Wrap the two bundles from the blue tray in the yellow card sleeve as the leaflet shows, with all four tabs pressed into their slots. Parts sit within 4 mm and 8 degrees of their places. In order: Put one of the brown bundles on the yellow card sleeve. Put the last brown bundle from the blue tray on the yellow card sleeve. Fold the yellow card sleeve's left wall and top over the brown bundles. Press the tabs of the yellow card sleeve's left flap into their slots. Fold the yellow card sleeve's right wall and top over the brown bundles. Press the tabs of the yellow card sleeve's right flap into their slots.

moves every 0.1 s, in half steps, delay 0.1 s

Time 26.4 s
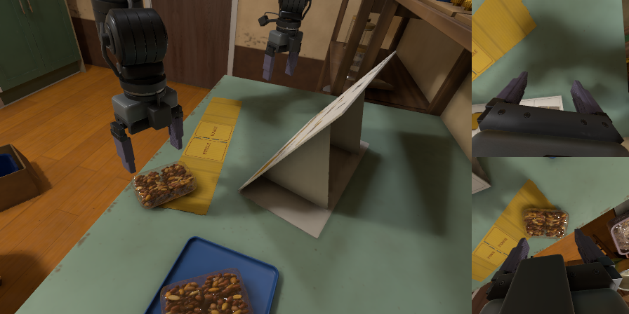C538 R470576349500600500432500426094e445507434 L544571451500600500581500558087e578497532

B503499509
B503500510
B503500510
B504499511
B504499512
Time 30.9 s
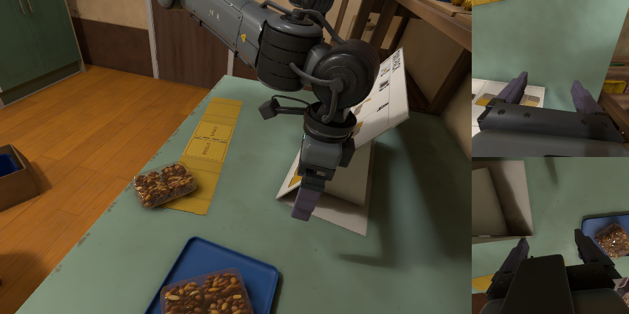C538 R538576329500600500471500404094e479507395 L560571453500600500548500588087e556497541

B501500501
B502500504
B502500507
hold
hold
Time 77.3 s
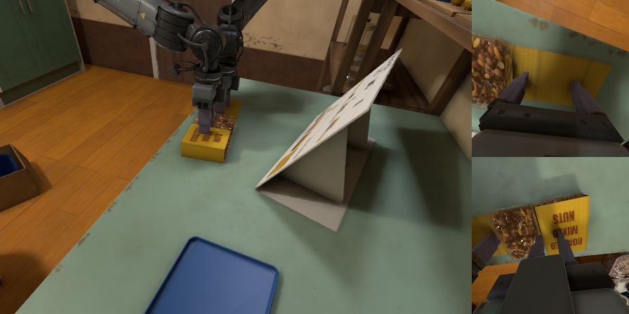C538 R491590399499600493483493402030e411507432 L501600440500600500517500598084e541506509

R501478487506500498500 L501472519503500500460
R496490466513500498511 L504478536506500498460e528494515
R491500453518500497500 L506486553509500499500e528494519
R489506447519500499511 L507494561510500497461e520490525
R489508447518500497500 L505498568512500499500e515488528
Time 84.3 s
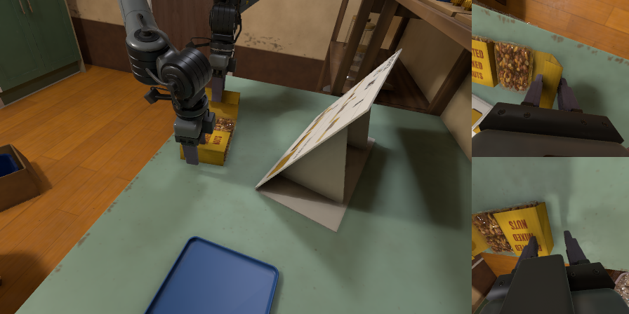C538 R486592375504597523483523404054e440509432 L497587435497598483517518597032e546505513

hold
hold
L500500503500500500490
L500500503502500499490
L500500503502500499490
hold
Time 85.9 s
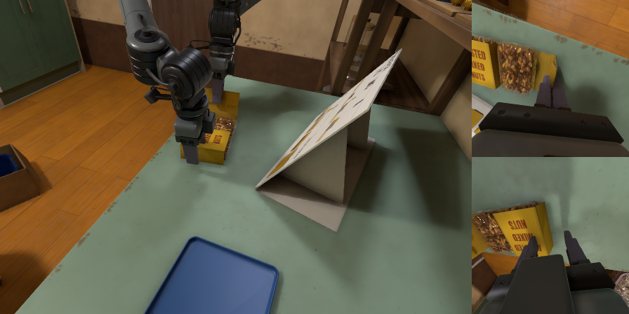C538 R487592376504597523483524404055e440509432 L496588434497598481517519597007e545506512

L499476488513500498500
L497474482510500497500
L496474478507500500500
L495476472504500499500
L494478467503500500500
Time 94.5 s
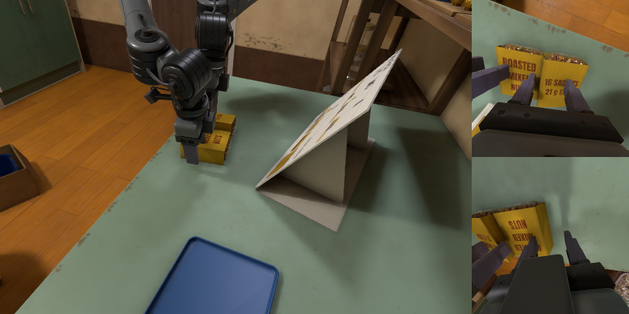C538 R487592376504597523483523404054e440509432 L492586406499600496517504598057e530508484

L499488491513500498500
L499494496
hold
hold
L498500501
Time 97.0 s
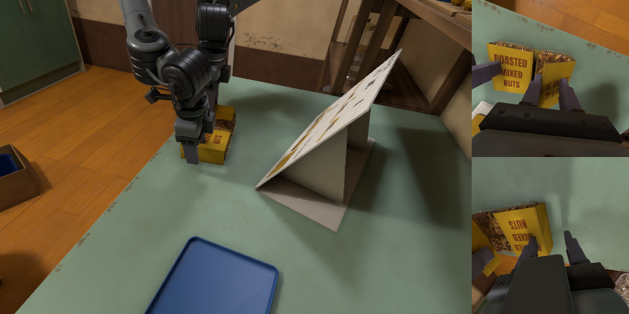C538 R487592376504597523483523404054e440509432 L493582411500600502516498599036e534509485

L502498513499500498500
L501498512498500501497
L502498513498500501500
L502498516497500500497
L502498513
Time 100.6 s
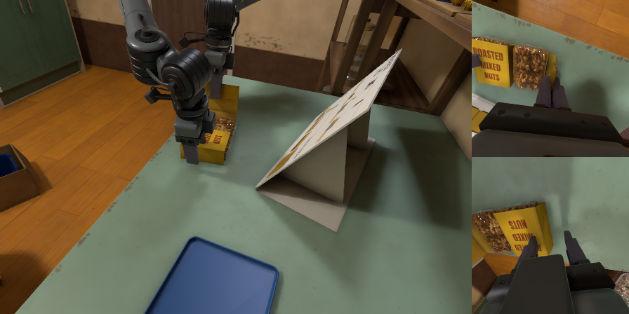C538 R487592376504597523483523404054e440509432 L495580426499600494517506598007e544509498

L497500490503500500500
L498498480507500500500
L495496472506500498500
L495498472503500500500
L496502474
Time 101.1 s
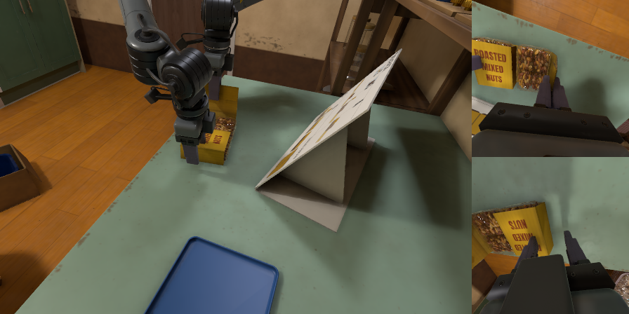C538 R487592376504597523483523404054e440509432 L495579422500600500517500599007e542509493

L496504478
L498504487
L500504493
hold
hold
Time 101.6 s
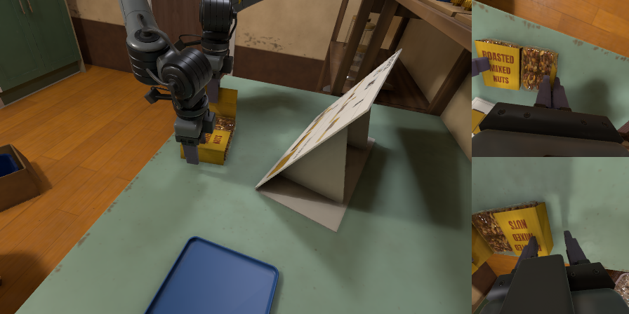C538 R487592376504597523483523404054e440509432 L494579419500600500517500599007e540510489

hold
L503502510
L504502519
L504502519
L503504510500500500540
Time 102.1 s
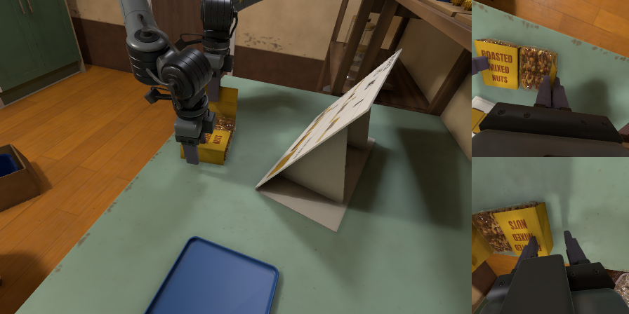C538 R487592376504597523483523404054e440509432 L494579421500600499517501599007e541509492

L501504504500500500540
L501504504502500499540
L501504504502500499540
L501504504502498499540
L501504504502498499540
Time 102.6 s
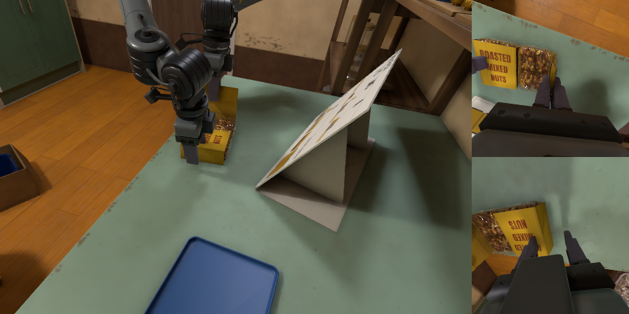C538 R487592376504597523483523404054e440509432 L494579421500600499517501599024e541509492

L500500500500500500529
hold
hold
hold
L500500500
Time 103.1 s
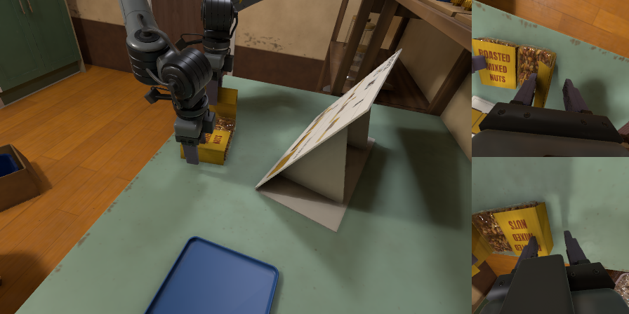C538 R487592376504597523483523404054e440509432 L494579421500600499517501599053e541509492

L497498485
L494494467502500499500
L491496460503500500500
L494500460504500499500
L494506467504500499500
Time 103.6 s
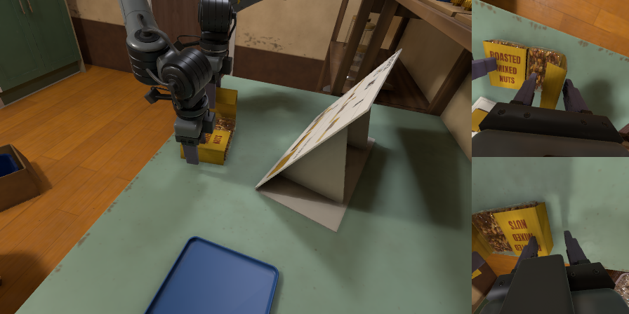C538 R487592376504597523483523404054e440509432 L493579414500600501517499599053e537509485

L495510469504500499500
L496514478504500499500
L497516482
L497518490503500500500
L498518494
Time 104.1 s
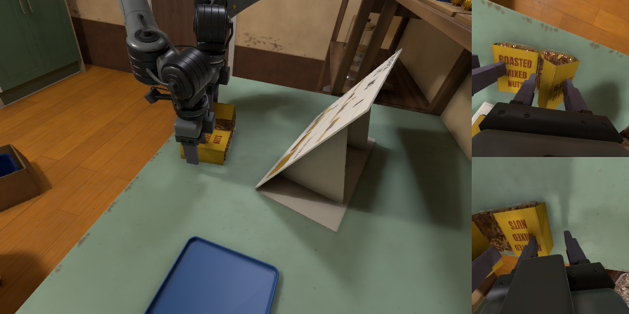C538 R487592376504597523483523404054e440509432 L492583407501600505517495598053e531508480

hold
hold
hold
L500502500
hold
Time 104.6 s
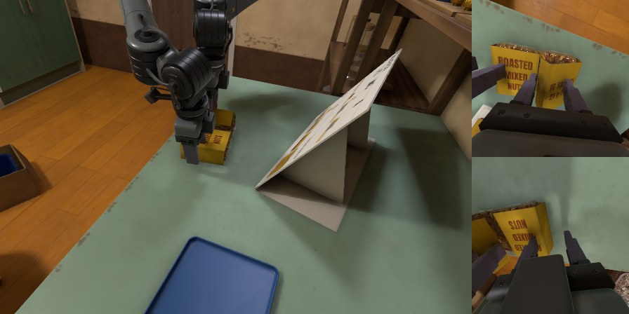C538 R487592376504597523483523404054e440509432 L492584407501600505517495598053e530508480

hold
hold
hold
hold
hold
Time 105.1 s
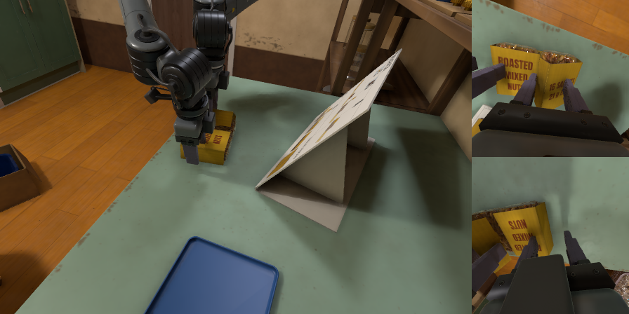C538 R487592376504597523483523404054e440509432 L492584407501600505517495598053e530508480

hold
hold
L501504504
L500508507497500500500
L502510506
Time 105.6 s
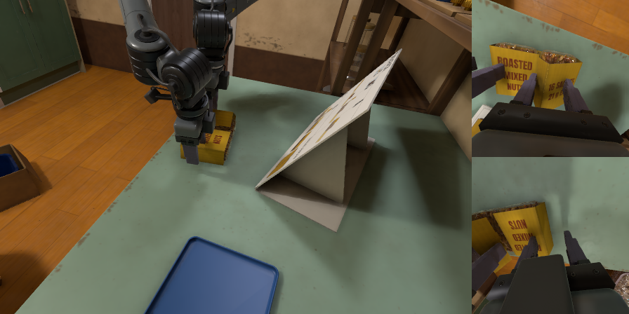C538 R487592376504597523483523404055e440509432 L492585408501600504517496598053e530508480

L500510503498500501500
L500508500
L499506498
L499504498
L499504496497500500500
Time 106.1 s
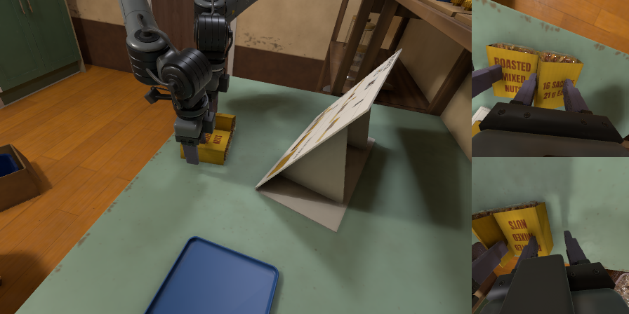C538 R487592376504597523483523404054e440509432 L492586408500600504517496599053e529508481

hold
hold
L498502497496500501500
L498502494494500502500
L498502497491500501500
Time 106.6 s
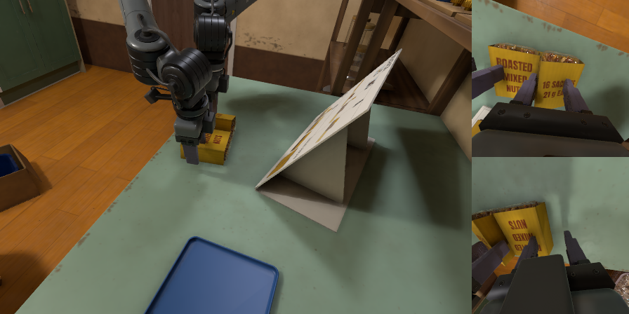C538 R487592376504597523483523404054e440509432 L492587407500600501517499599053e528508482

L499504498491498501500
L500504500491500501500
L499506498490500503500
L498504501490500503500e507500520
L498502501493500500500
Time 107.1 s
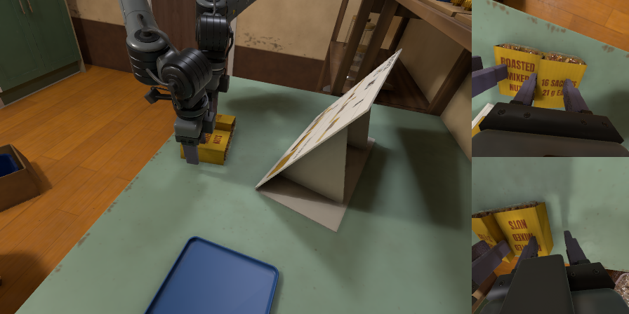C538 R487592376504597523483523404054e440509432 L492587406499600493516507598053e529508485

L498502501496500501500
hold
hold
L501502504
L500502507498500501500
L500502507
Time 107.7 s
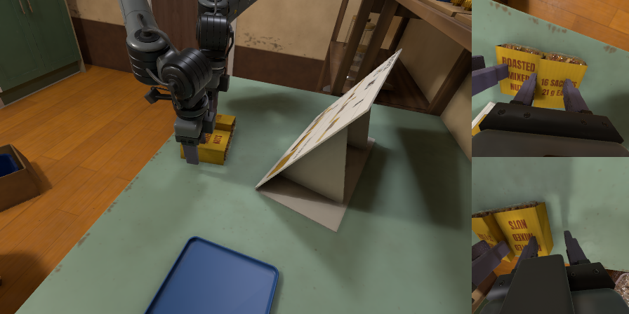C538 R487592376504597523483523404055e440509432 L492587406498599490516510598053e530508488

L500502507
L499504506502500499500
L500506503506500498500
L500508503507500500500
L500506503504500499500
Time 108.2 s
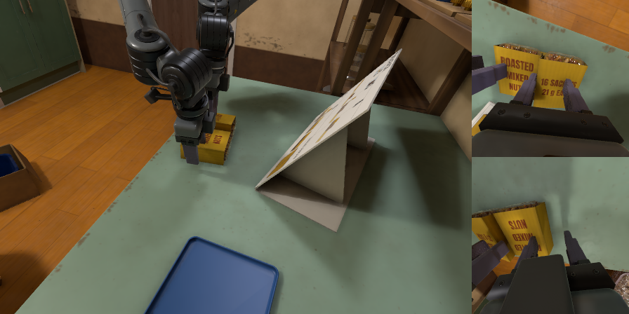C538 R487592376504597523483523404055e440509432 L492588407499600492516508598053e529508487

hold
L500504503502500499500
hold
hold
L500502503500500500496
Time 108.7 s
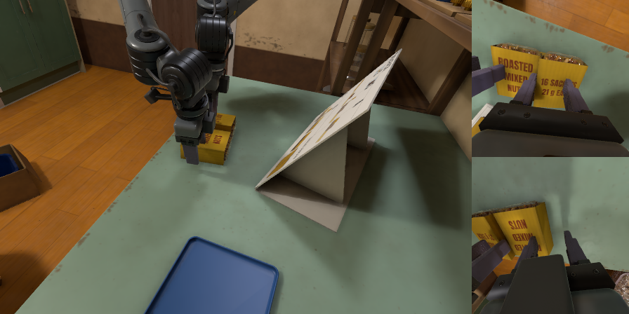C538 R487592376504597523483523404055e440509432 L492588407499600494516506598053e529508486

hold
hold
hold
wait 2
L500504503
L500506503
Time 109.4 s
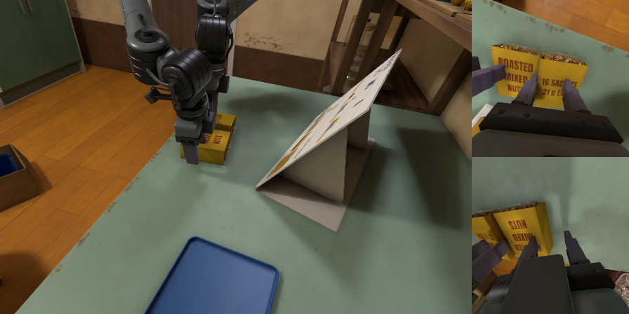C538 R487592376504597523483523404055e440509432 L492588407499600494517506598050e529508485

hold
L500508503
hold
L500506503
L500506503
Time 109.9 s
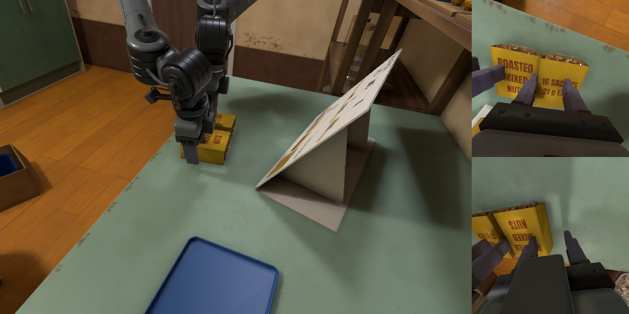C538 R487592376504597523483523404055e440509432 L492589407499600494517506598051e529508485

hold
hold
hold
L498500501500500500505
hold
hold
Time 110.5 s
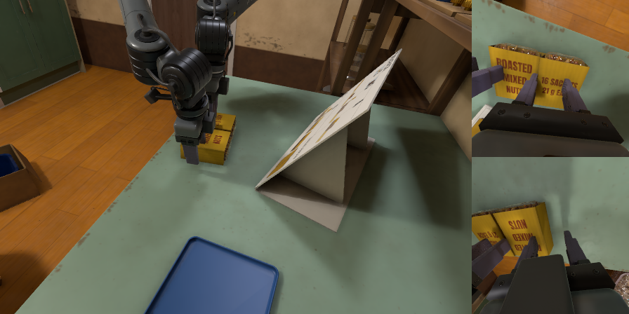C538 R487592376504597523483523404054e440509432 L492589407499600494517506598049e529508485

hold
hold
hold
L499500498503500500500
L500500497504500499500
L500500497506500498500
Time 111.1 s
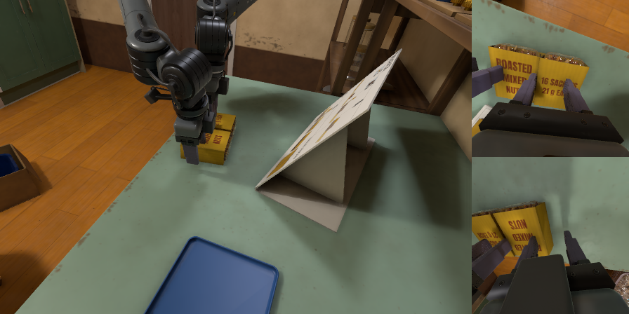C538 R487592376504597523483523404054e440509432 L492589407499600495517505598054e529508485

L500502500507500500500
L500502503
L500500507
L501500509
L502502506
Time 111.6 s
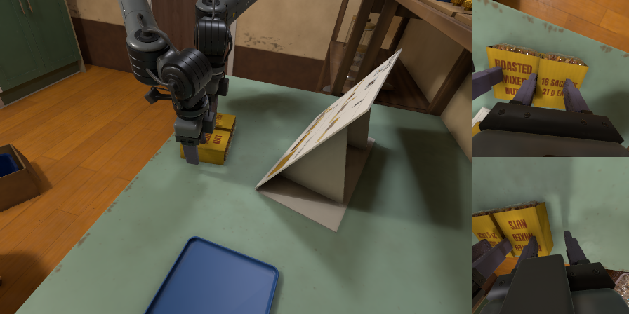C538 R487592376504597523483523404054e440509432 L492589407500600499517501599055e528508483

hold
L501502504
hold
hold
hold
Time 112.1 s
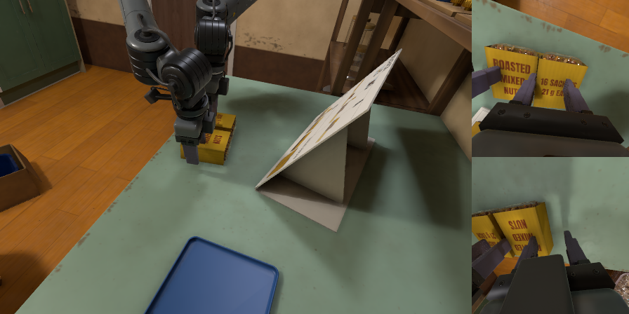C538 R487592376504597523483523404055e440509432 L492589408499600499517501599055e528508484

hold
L501502504
L501504504502500499500
hold
L501504502
L501506502
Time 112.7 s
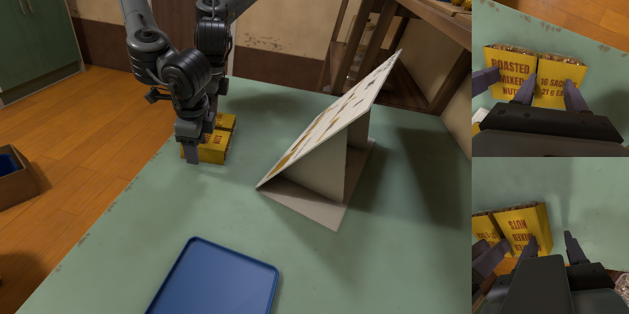C538 R487592376504597523483523404055e440509432 L492589408500600500517500599055e528508483

L501506502496500501500
L501506502491500501500
L500504500490500503500
L500506500490500503500
L500508500493500500500
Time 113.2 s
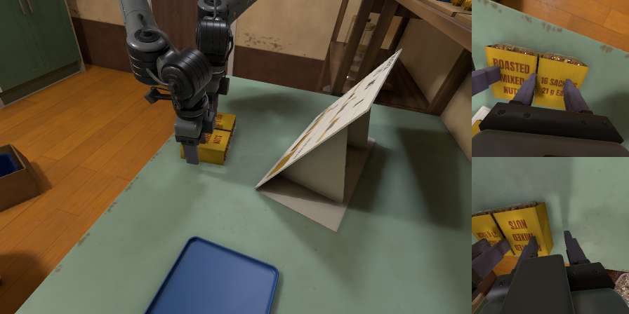C538 R487592376504597523483523404054e440509432 L492589408498600494517506598055e529508487

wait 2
L499504498
L499500498
L499496496498500501500
L498494494500500500500
L498494494
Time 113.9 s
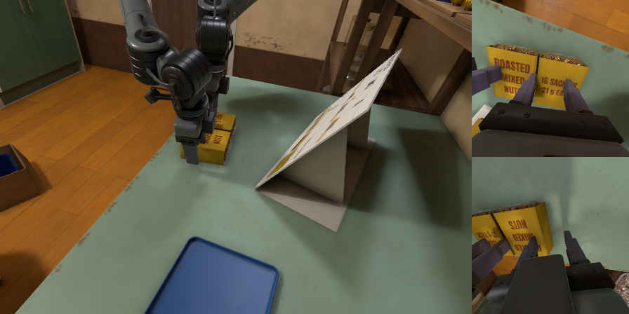C538 R487592376504597523483523404054e440509432 L492589408499600494517506598054e529508486

L498498497500500500500
L499500498
hold
hold
hold
L499502498
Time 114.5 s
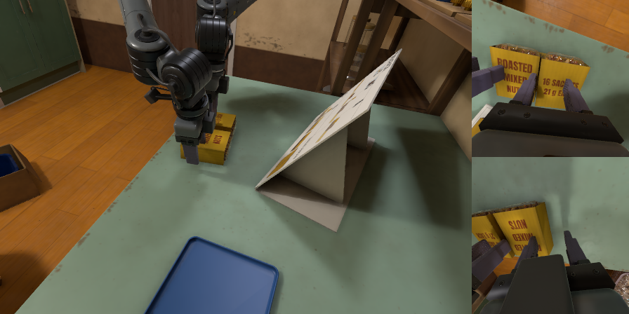C538 R487592376504597523483523404054e440509432 L492588407499600494517506598054e529508486

L500504497
L500504497
hold
hold
L500500500496500501500
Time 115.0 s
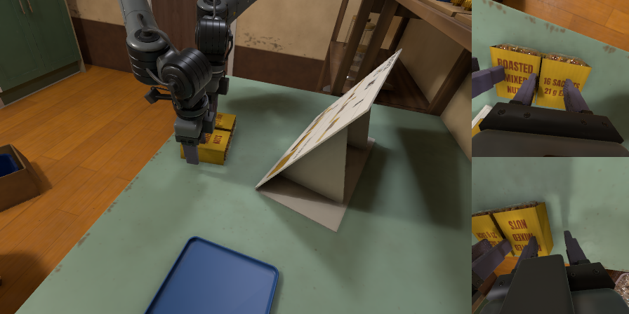C538 R487592376504597523483523404054e440509432 L492589407499600494517506598054e528508485

L500498503494500502500
L502500513
L504502522502500499500
L505504531506500498500
L506504535509500499500
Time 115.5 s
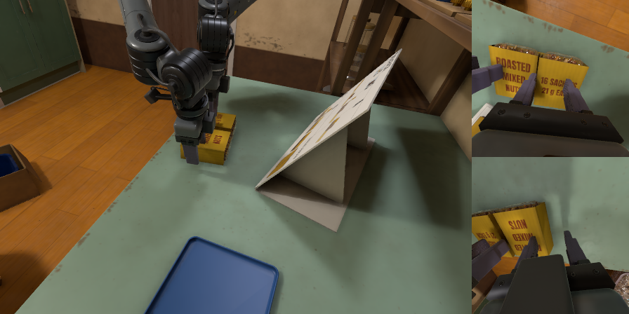C538 R487592376504597523483523404054e440509432 L492589409499600492517508598054e530508489

L505502538
L506500535500500500500
L504506526490500503500
L500508510481500504500
L500506500484500502500
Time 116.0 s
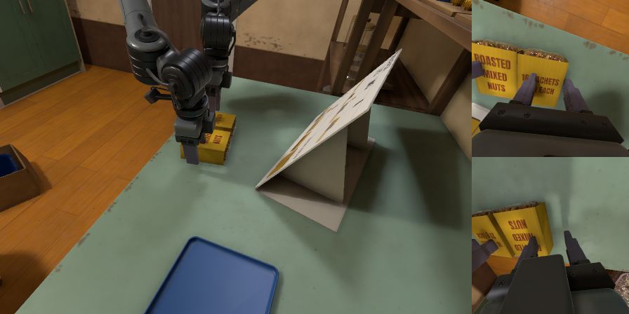C538 R487592376504597523483523404055e440509432 L494589417498600492517508598054e532508496

L500502493
L497500490
L497500492
hold
L499500498498500501500
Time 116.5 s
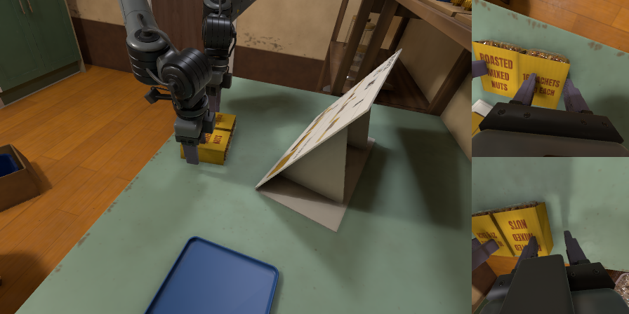C538 R487592376504597523483523404054e440509432 L493590416498599485517515597055e532508499

hold
L499502498
hold
hold
hold
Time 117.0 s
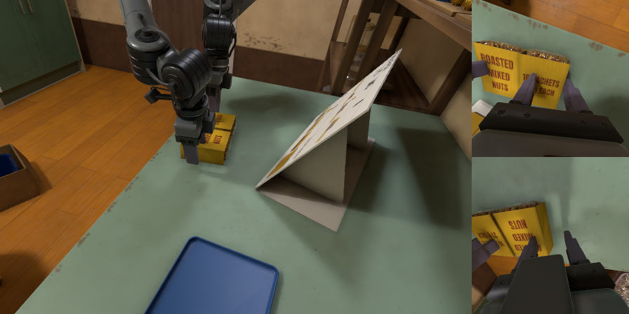C538 R487592376504597523483523404054e440509432 L493590416497599484517516597055e532508499

L500502500
L500504500
L500506500
L500508500
L500508500
L500508500
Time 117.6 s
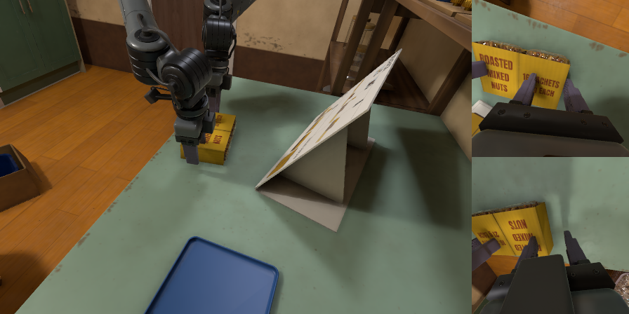C538 R487592376504597523483523404054e440509432 L493591416497599484517516597055e531507499

hold
hold
R497488500 L501490504e512504499
R496470498497502500508 L500474510502500499508e522504504
R490456485493500497500 L496458518496500498500
R480452472487500495523 L491452529489500495523
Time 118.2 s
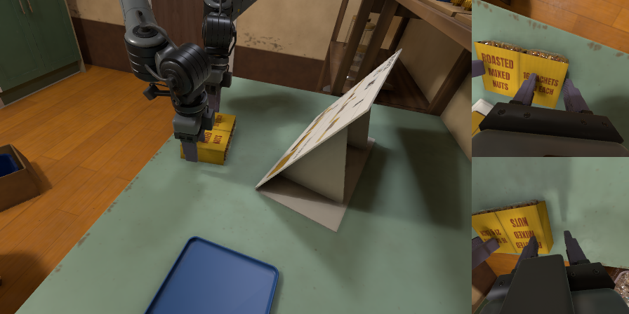C538 R486589375504597522483523404054e441509434 L493588417497599484517516597054e534508499

R469450456481500494500 L483450542483500493500
R462450446479500491523 L478448552479500491536
R463450445479500491500 L478448552477500489500
R466456453481500491504 L482454547480500490540e495498511
R476470466487500495500 L488468535487500492500e481494521
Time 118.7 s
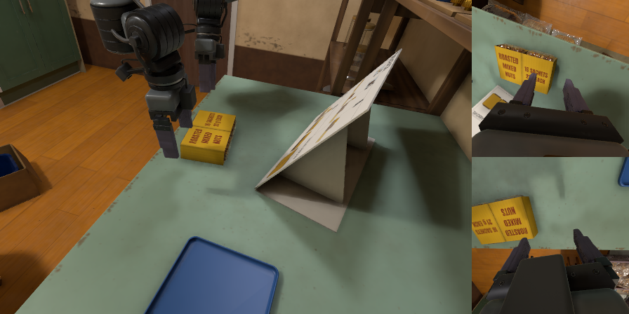C538 R478575363511599505484507402090e440509439 L489574428504595468518531593054e543508502

R486482480493500497500 L494480522494500495500e479494522
R495490489496500498500 L499490508
R499496496 L500498503499498498500
hold
hold
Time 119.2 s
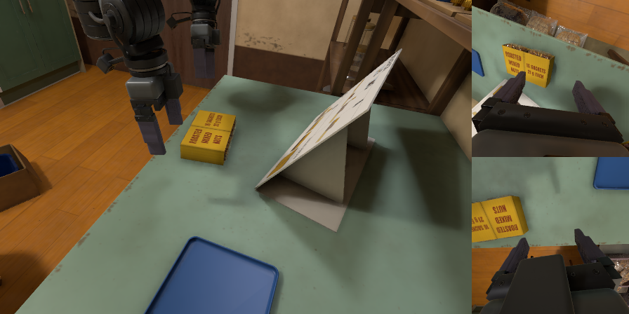C538 R474570358515599498484501401094e441509440 L487569433508592462519536591094e540507506

hold
hold
hold
hold
hold
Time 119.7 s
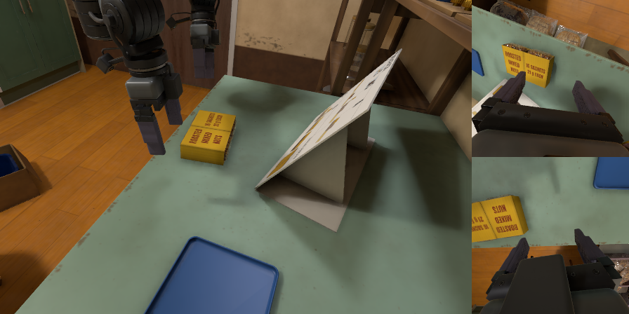C538 R474570358515599498484501401094e441509440 L487569433508592462519536591094e540507506

hold
hold
hold
hold
hold
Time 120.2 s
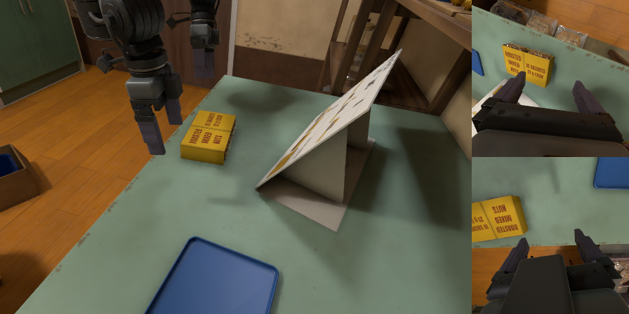C538 R474570358515599499484501401094e441509440 L487569433508592462519536591094e539507506

done
